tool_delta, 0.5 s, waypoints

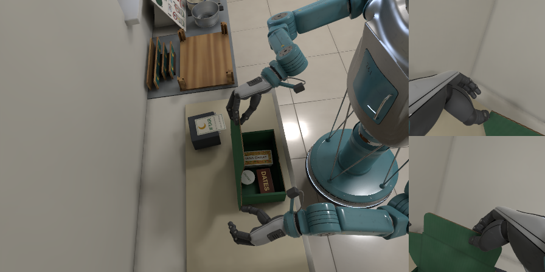R -9 690 449, -35 78 -52, -90 -43 -3, 0, tips 16 41 124, 21 54 126, 4 53 125. L -31 793 188, -67 50 55, 64 0 77, 40, tips 15 -19 124, 21 -74 125, 4 -74 125. Base. Camera 1001, -14 85 50, 99 16 0

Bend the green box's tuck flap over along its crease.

R498471505463500478500t500513495i499487494m501496498 L500500501500500500501t500499500i500500500m500500500 B500500500
